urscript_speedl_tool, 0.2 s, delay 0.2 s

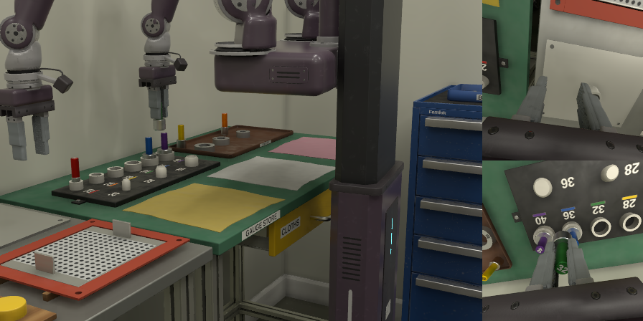R -214 275 1670, 0 100 1, -51 1 -86, 17. L -405 272 1222, 1 100 0, -51 1 -86, 44. Base. Camera 1262, 0 23 97, 100 1 0

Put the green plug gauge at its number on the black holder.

speedl(in_tool([-0.043, 0.146, 0.029, 0.00, 0.00, 0.00]), a=5) # right
rq_move(255) # right
speedl(in_tool([0.000, 0.000, 0.000, 0.00, 0.00, 0.00]), a=5) # left
rq_move(135) # left
set_base([0.000, 0.000, 0.00])
